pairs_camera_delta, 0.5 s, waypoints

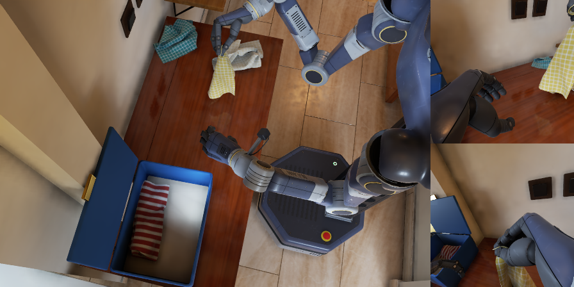R 16 -272 1114, -25 94 21, -97 -24 -9, 0, tips 15 43 124, 21 51 126, 5 49 127, -12 47 122, -28 49 109. L 18 -28 1177, 1 -27 96, 92 39 9, 44, tips 14 -18 125, 21 -76 125, 4 -76 125, -13 -77 121, -27 -79 110. Base. Camera 1233, 2 -37 -93

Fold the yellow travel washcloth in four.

R: position x=+0 y=+0 z=+0 rotation rx=+0.0 ry=+0.0 rz=-0.2 thumb thumb_x=+4 thumb_y=+31 thumb_z=-16 index index_x=-2 index_y=-19 index_z=-9 middle middle_x=+0 middle_y=-11 middle_z=-6 ring ring_x=+0 ring_y=+0 ring_z=+0 little little_x=+0 little_y=+0 little_z=+0 | L: position x=+0 y=+0 z=+0 rotation rx=-0.1 ry=-0.2 rz=+0.1 grip=-1 thumb thumb_x=+0 thumb_y=+0 thumb_z=+0 index index_x=+0 index_y=+0 index_z=+0 middle middle_x=+0 middle_y=+1 middle_z=+0 ring ring_x=+0 ring_y=+0 ring_z=+0 little little_x=+0 little_y=+0 little_z=+0 | base forward=+0 left=+0 turn_left=+0.0
